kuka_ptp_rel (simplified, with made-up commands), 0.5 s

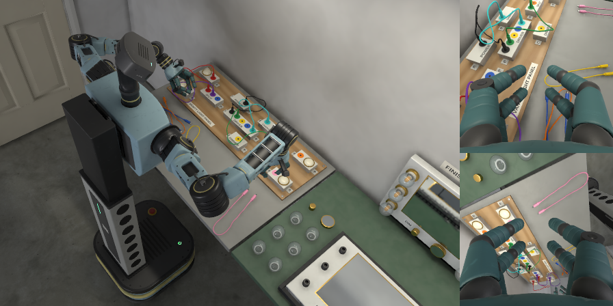R joints 44 122 -32 116 -56 90 30, 309 -439 304, 5 13 -99, -92 40 0, 31, tips 19 -24 131, 19 24 131, -19 24 131, -19 -24 131. L joints 22 78 -31 128 106 -48 50, 412 146 176, 24 -74 -63, -95 -30 0, 27, tips 19 22 131, 19 -21 131, -19 -21 131, -19 21 131. Torso joints 686. Base. Camera -441 -940 1500, 45 42 -79, 74 -66 7

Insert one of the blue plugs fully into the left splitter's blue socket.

R: PTP_REL {A1 -0.05, A2 -0.03, A3 0.08, A4 0.01, A5 -0.01, A6 0.01, A7 0.06}
R: GRIP(31.4)
L: PTP_REL {A1 -17.45, A2 -1.57, A3 -7.00, A4 -9.35, A5 44.82, A6 8.44, A7 -62.59}
L: GRIP(26.8)
SET_base({forward 0.0, left -0.2, turn_left -0.04})
